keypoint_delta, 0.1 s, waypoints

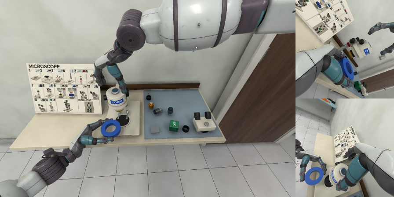R -153 325 434, 0 100 -1, -87 0 50, 102, tips 21 -3 153, 33 119 155, 9 119 154. L -183 519 334, 98 0 22, 22 -12 -97, 86, tips 20 -11 156, 33 -113 157, 9 -121 155. Base. Head -3 43. Camera 1351, 0 68 73, 100 0 0

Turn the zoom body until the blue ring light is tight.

R504546515500501493500499511t500500500i500499500m500500500 L501500499496502517501499489t501490501i499508501m500501500 B500500500 E501500
